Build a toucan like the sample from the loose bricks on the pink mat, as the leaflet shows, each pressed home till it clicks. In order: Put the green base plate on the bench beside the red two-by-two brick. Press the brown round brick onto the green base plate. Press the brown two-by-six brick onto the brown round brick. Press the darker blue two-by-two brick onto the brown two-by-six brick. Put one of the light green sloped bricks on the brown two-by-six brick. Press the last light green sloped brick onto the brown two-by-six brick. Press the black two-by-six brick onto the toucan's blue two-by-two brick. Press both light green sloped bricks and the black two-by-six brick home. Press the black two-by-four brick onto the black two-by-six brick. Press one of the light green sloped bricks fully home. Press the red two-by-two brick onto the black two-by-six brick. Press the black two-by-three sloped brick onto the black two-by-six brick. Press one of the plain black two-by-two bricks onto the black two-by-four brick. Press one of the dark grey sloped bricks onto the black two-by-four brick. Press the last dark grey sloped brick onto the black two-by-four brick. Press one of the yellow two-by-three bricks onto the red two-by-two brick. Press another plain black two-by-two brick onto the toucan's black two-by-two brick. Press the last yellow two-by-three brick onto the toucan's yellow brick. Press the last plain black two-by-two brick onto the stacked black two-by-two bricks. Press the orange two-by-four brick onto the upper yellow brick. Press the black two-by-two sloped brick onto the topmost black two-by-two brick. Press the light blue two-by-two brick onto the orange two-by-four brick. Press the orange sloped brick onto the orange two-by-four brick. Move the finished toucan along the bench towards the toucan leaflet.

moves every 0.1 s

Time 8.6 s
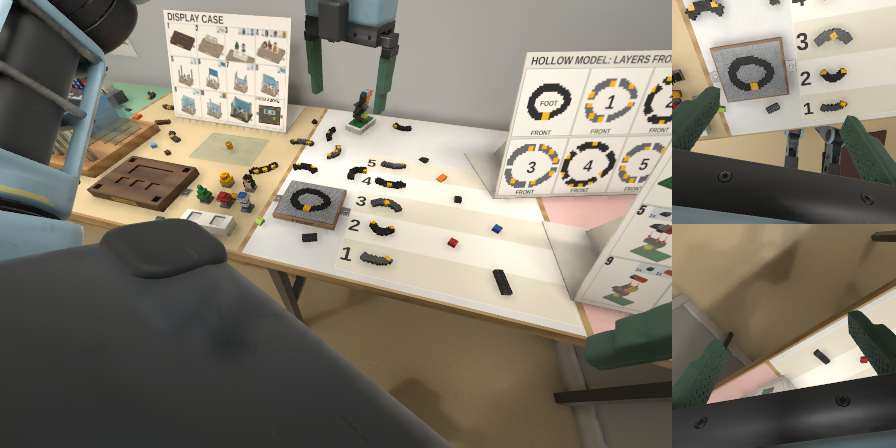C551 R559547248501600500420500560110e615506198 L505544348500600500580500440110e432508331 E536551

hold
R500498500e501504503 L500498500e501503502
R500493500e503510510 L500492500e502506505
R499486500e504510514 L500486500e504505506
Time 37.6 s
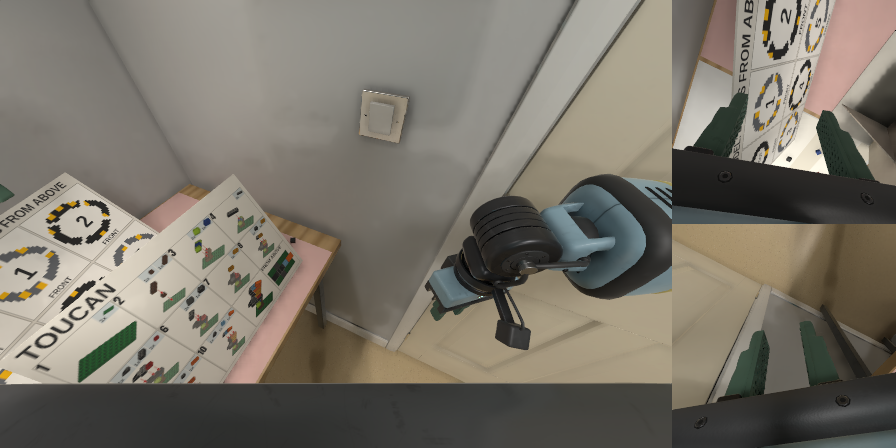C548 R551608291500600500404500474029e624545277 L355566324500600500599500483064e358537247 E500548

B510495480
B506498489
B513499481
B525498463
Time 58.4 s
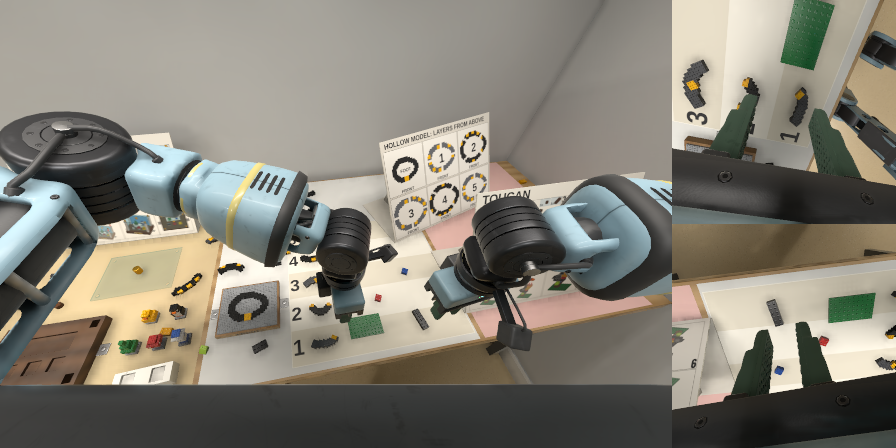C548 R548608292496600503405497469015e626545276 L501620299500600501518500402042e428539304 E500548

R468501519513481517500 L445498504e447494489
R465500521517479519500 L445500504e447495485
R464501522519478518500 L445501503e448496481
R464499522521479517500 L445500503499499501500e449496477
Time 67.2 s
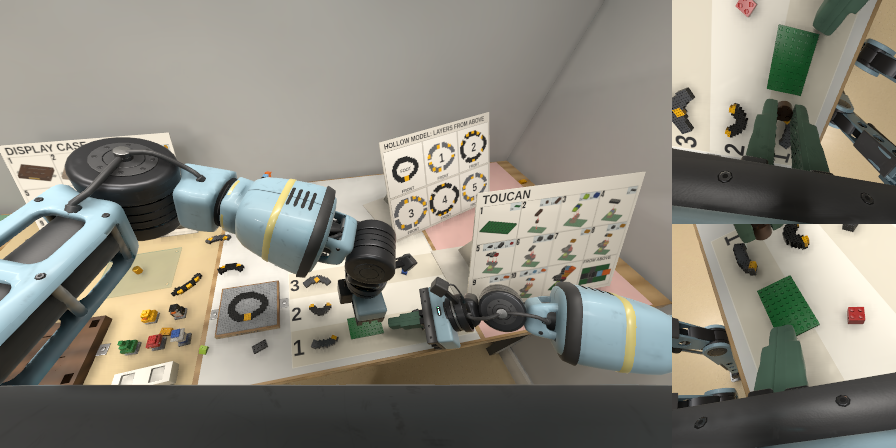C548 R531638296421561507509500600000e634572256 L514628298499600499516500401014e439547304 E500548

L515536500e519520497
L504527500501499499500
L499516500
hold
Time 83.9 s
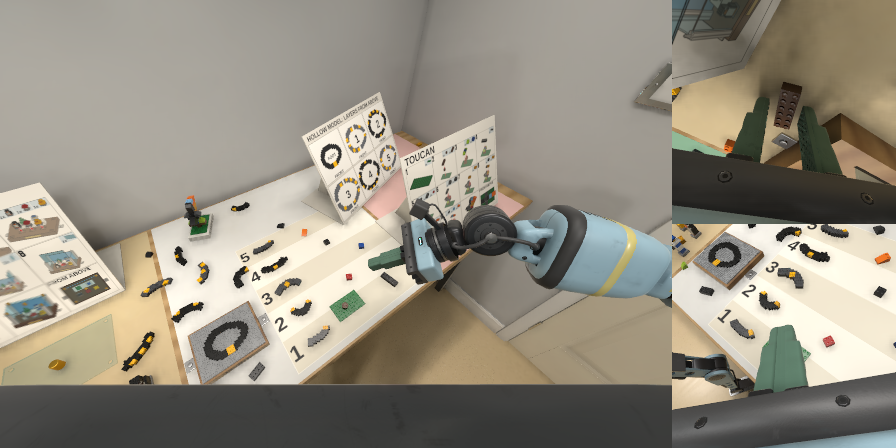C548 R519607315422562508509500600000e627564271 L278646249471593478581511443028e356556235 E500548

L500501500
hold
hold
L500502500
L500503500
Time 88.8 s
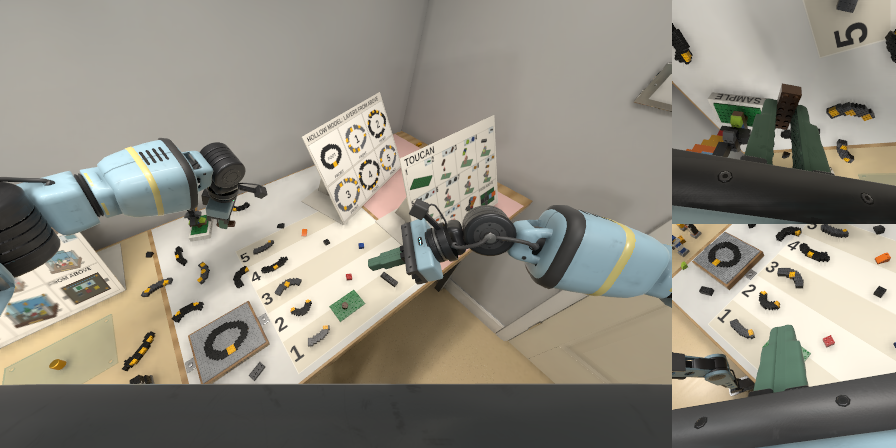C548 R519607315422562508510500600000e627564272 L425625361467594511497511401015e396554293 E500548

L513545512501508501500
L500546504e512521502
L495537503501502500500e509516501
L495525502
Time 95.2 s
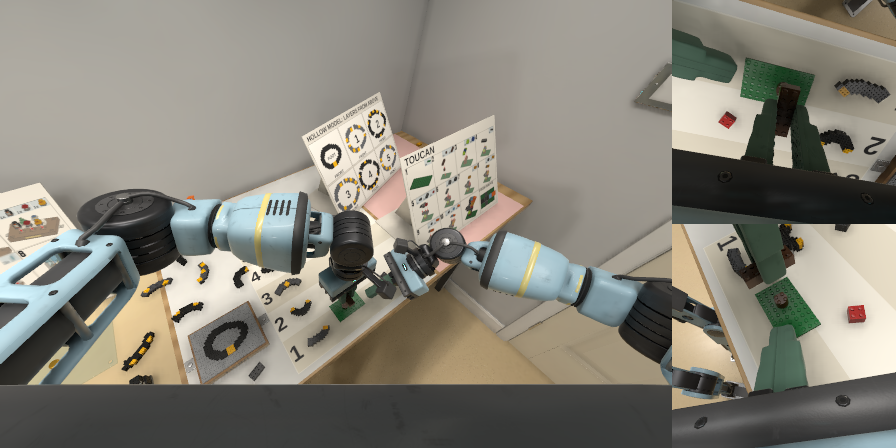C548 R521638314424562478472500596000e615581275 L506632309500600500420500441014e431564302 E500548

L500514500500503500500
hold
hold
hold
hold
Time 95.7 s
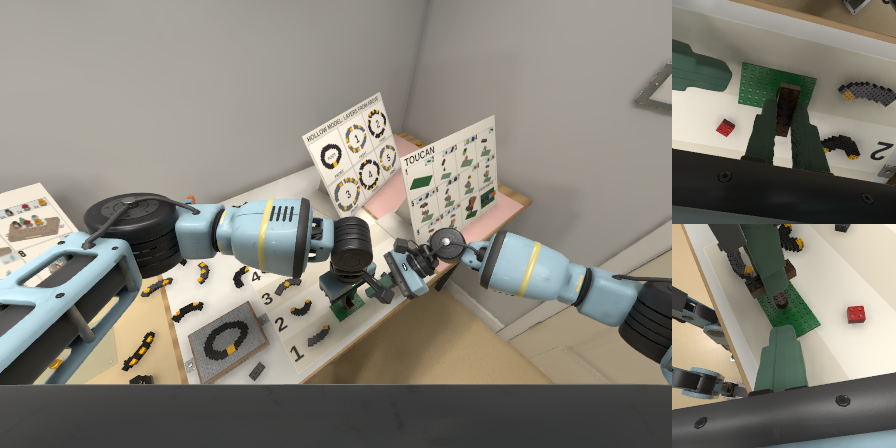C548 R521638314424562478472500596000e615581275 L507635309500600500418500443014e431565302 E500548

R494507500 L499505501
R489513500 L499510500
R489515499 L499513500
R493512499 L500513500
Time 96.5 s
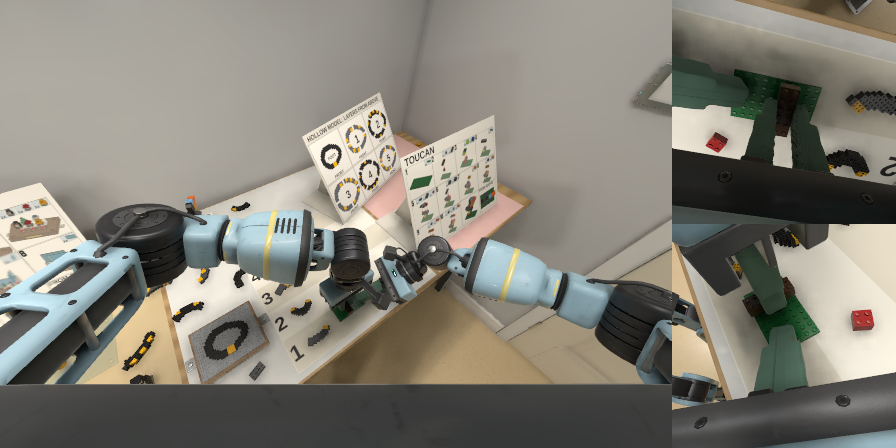C548 R516645314424561479472499596000e610586277 L506643310500600500418500443014e432569301 E500548

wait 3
L500500500
hold
hold
L500500502
L501500503
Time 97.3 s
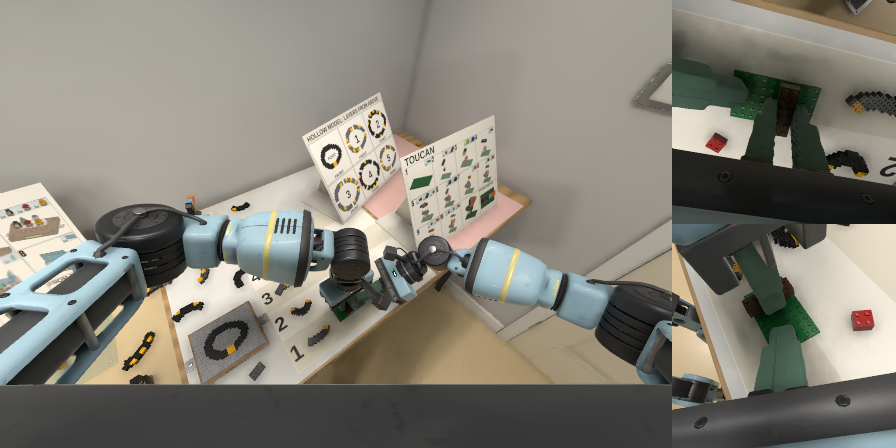C548 R516644314423560478472499596000e610586277 L506643309500600500418500443014e432569301 E500548

L500500503
L499500503
L498501502500499499500
L498501501
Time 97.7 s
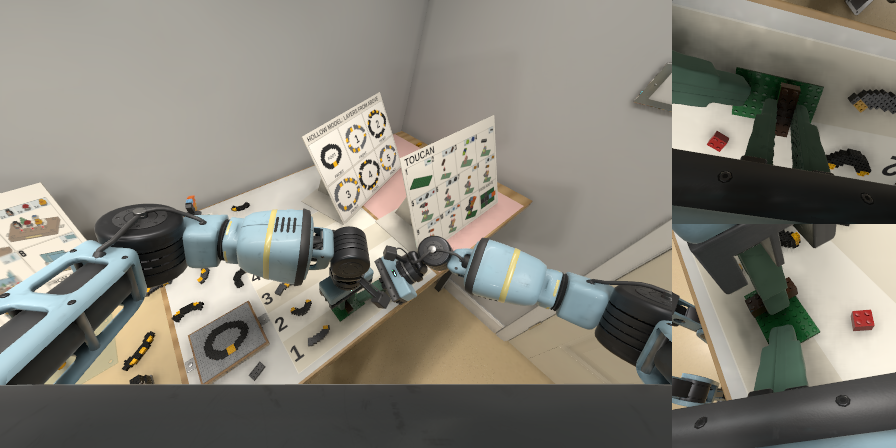C548 R516644314423560479472499596000e610586277 L506643310500600500418500442014e431570301 E500548

L498501500
L498501499500500501500
L499501499
R501507498 L500502499
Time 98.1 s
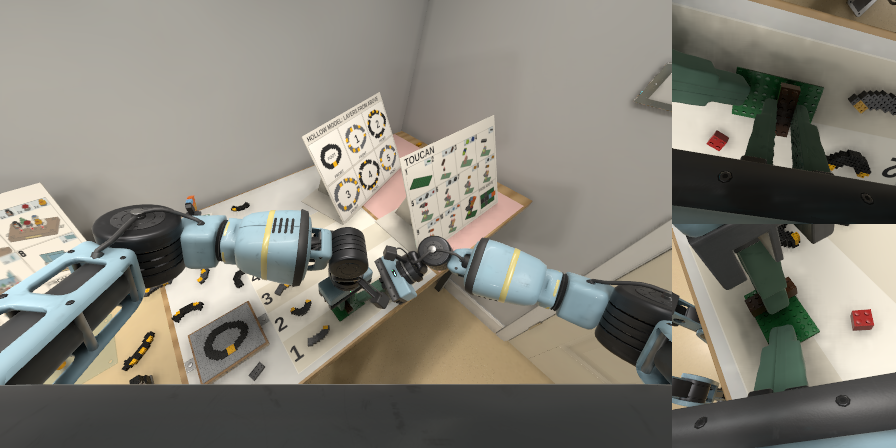C548 R516644314423560479472499596000e610586277 L506643310501600500418501442014e431570301 E500548

hold
L500501500
hold
L499501501
hold
L498501500
hold
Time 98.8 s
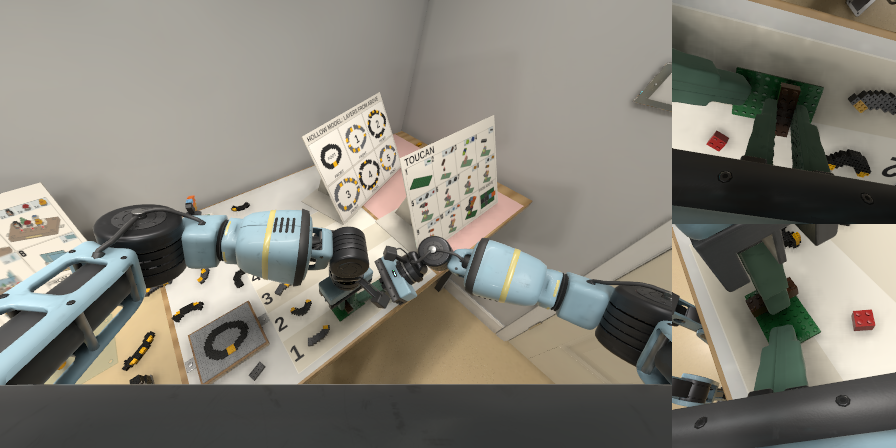C548 R516644314423560479472499596000e610586277 L506643310501600500418501442014e431570301 E500548

L499502499
hold
L500501499
hold
L499501500
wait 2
L499504500
L500506500
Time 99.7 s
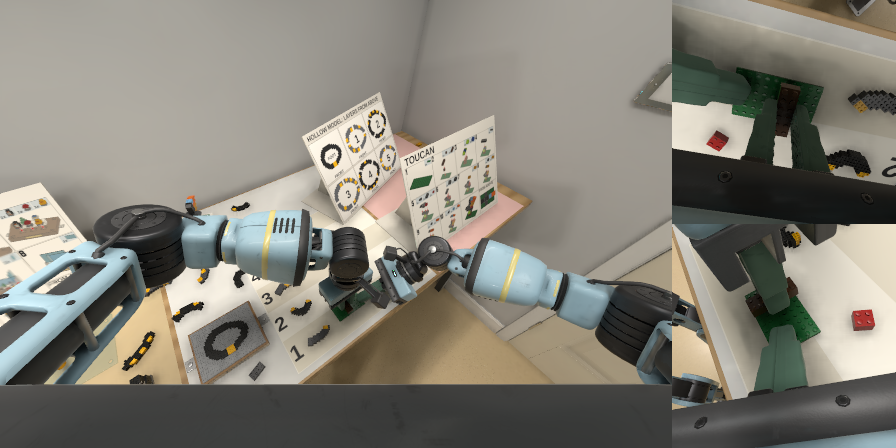C548 R516644314423561479472499596000e611586277 L506643310501600500418501442014e431570301 E500548

L500507500
L500509500500501500500
L500509500
L500511500
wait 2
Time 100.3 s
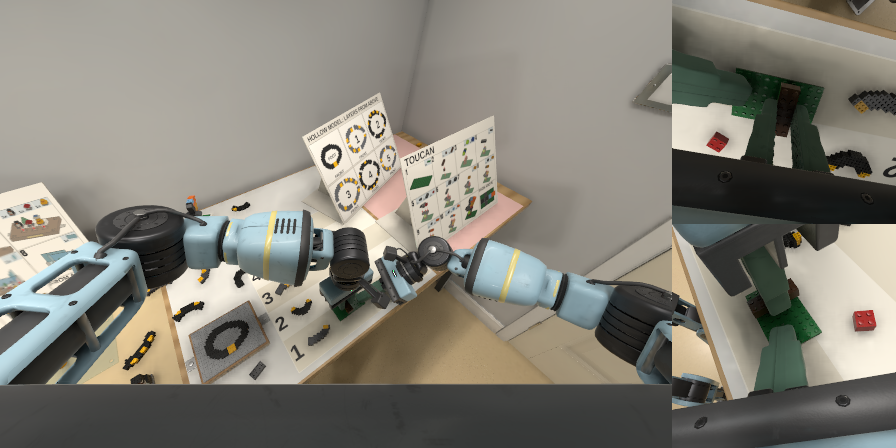C548 R516645314423561479472499596000e611586277 L507643311500600500418501443014e432570301 E500548

L500506500
L501502500499500500510
L501501500
L501500501
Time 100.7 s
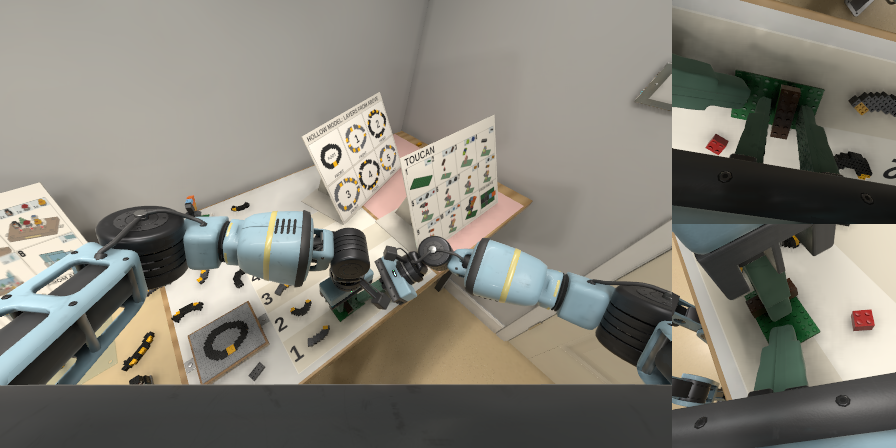C548 R516644314423560479472499596000e611586276 L507643310500600499418500443024e432570300 E500548

hold
L500498501
L500494501
L500488500
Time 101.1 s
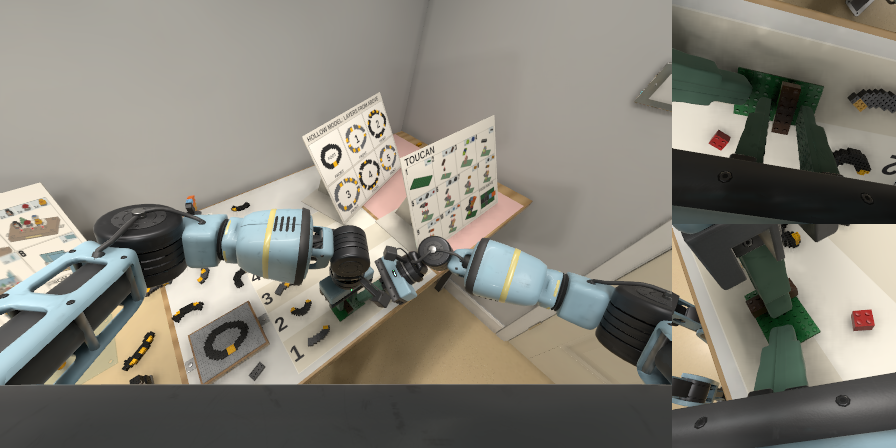C548 R516644314423561479472499596000e611586277 L507641310500600500418500443024e432570301 E500548

R502503499 L500477500500501500500
R504498500 L499467500500503500506
R513489503 L490459501500505500500
R522478506 L478459500500507500500e476473502
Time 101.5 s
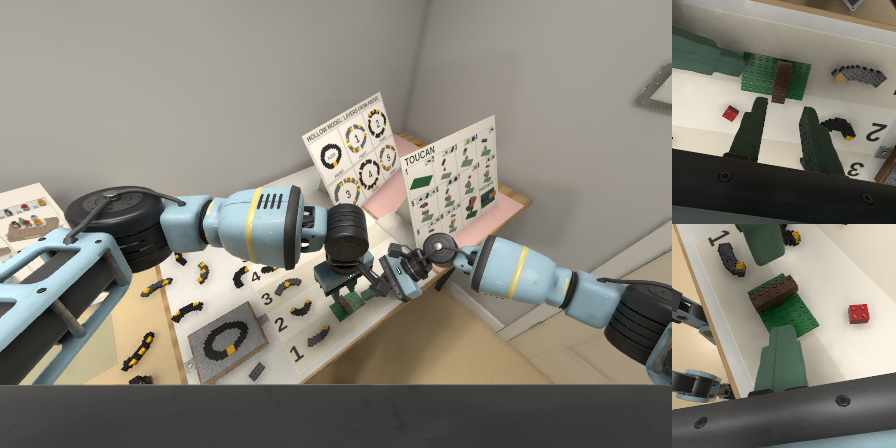C548 R520641315424561479473500596000e612584276 L503626310501600500415501447030e428563302 E500548

R523465507 L463466500500508500500
R516455504e517474499 L453476500499508501500
R506451494499499500500 L447485500499508501500
R497452483 L446490500499508500500
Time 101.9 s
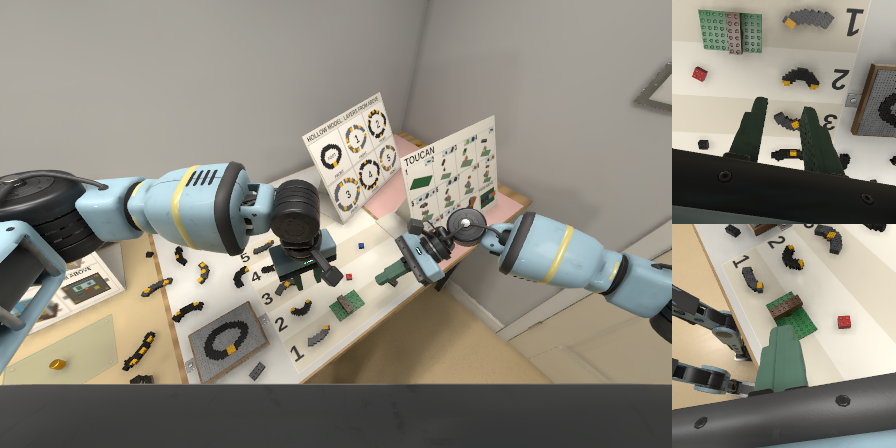C548 R525622314424562478472500596000e620574275 L483617310500600500409500458030e410554299 E500548

R491458471500499500500 L446493499499508500500
R489465465500499500500 L446493500500508500500
R490475467 L445493500500508500500e454490472
R492484475499499500500 L445493500499508501500e456489469
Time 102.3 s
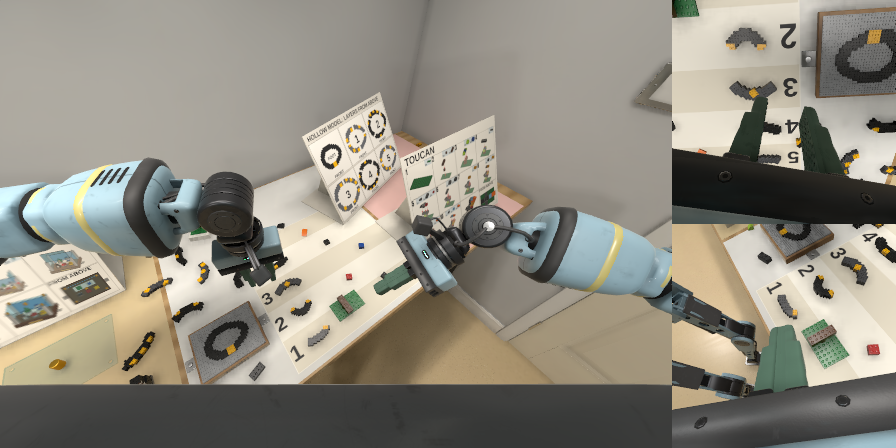C548 R521608301425562478471500596000e626567272 L459613310501600500405501470030e388551288 E500548

R495493487 L446493500499508501500e459492466
R498498496 L448493501500508500500e464494465
L458496500500506500500e472496470
L470497500500504500500
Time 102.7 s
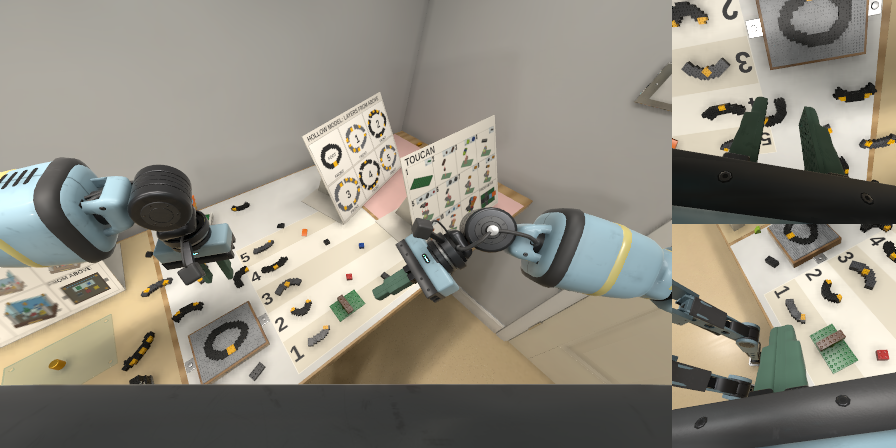C548 R520607298425562477471500596000e626567271 L439610310501600500402501479030e373548274 E500548

L485498500
L495500500499501501500
hold
hold
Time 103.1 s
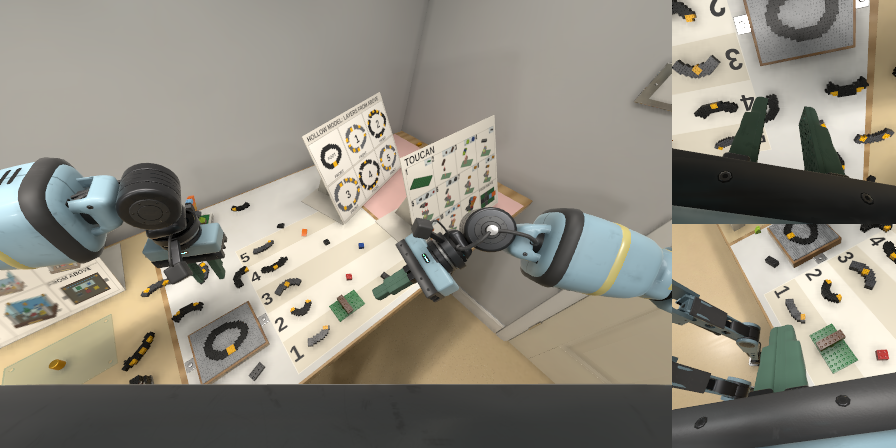C548 R520607298425562477471500596000e626567271 L437610310500600500402500481030e370548271 E500548

B501499500
B503495494
B508487485
B513479476
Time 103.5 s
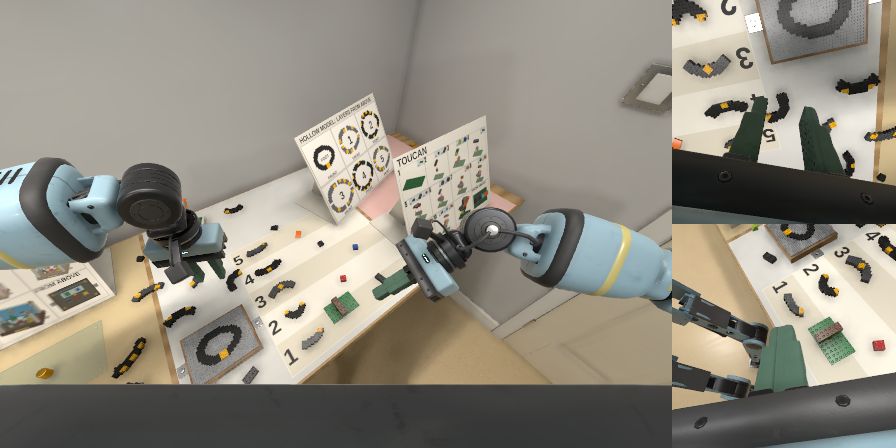C548 R520607299425562477471500596000e626567272 L437610311500600500402500481030e370548270 E500548

R503501502500500501500 B516473470
B517472469
B515476473
B510484481
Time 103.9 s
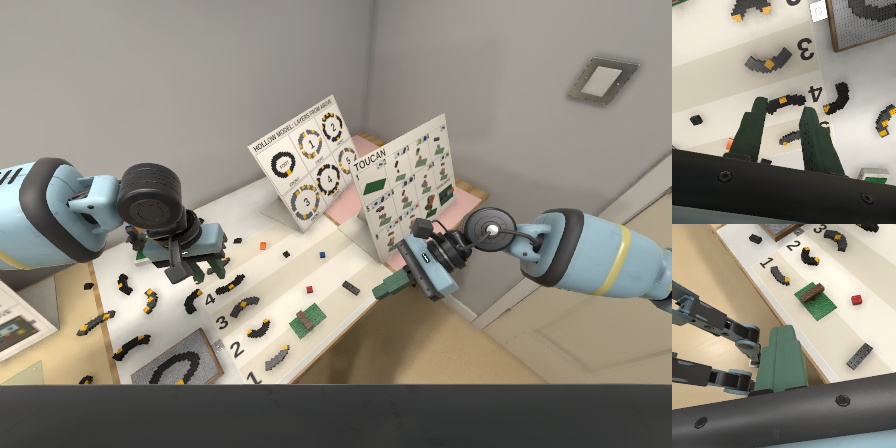C548 R519607298424561477471500596000e624567271 L436610310500600499402500481030e368547269 E500548

R498500498 B504493491
hold
hold
hold
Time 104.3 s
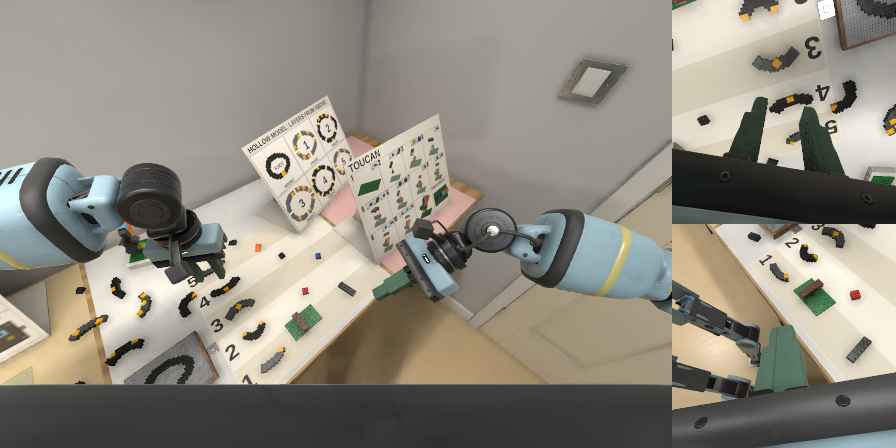C548 R520607299425562477471500596000e627567271 L437610311500600500402500481030e371548272 E500548

hold
hold
hold
hold
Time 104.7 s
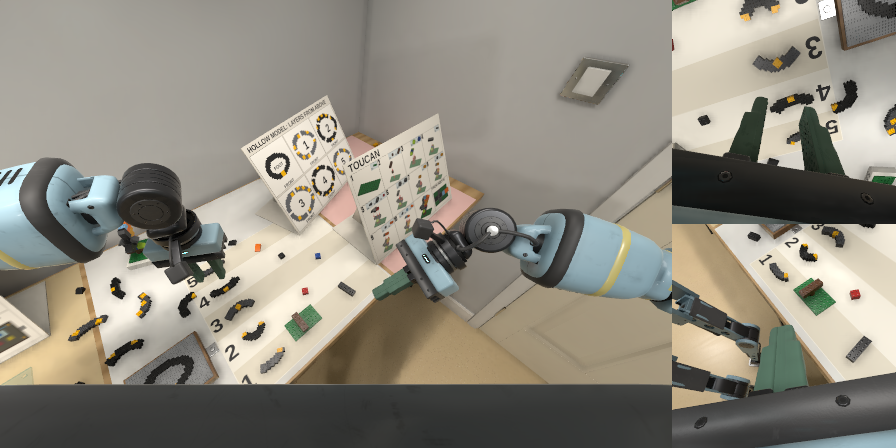C548 R520607298425561477471500596000e626567271 L437610310500600500402500481030e371548271 E500548

R497500515 L512502509
R495500531 L526505519
R492500544 L536507527
R491500550 L541508530
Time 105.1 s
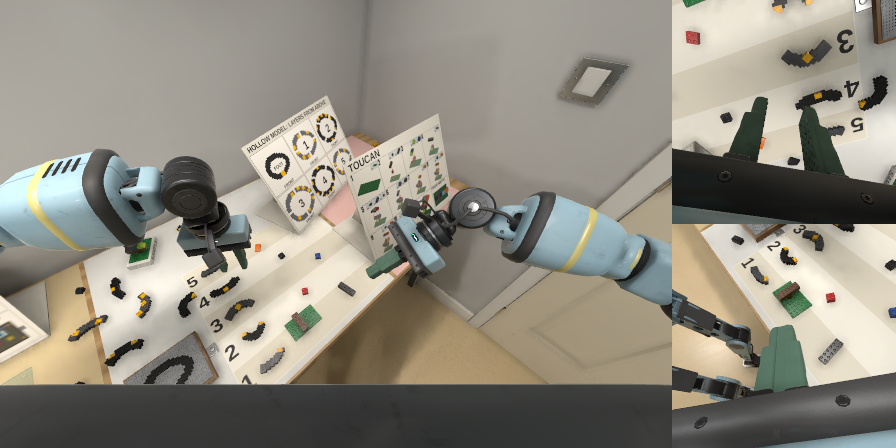C548 R517607313425561477471500596000e621568277 L448612319500600499402500481030e379549280 E500548

R490500552 L543508531
R490500552500501500500 L544508531e543503531
R490500551 L544508532
R491500549e465495524 L543508532
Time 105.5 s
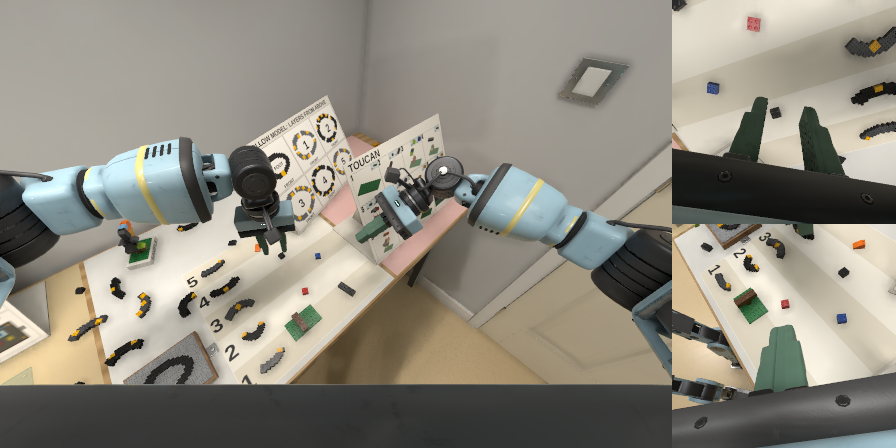C548 R513607335424561476471501596000e606570288 L467616332500600499402500481030e398551294 E500548

R492500540501501499500 L543511531
R495500529 L542515531
R498501514 L538523528
L533529524
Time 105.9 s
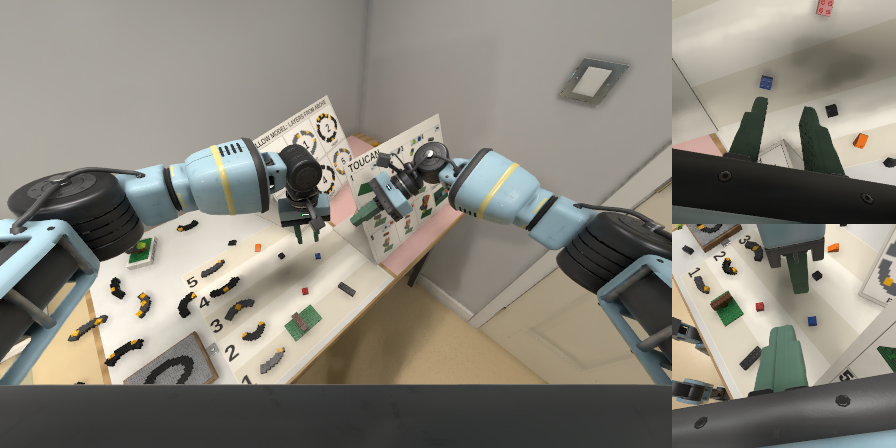C548 R511607345425562477471500596000e596568294 L485624345500600499402500481030e419556302 E500548

R500500500 L521530515
R500500500 L509525507
L501515502
L499506500501501500500
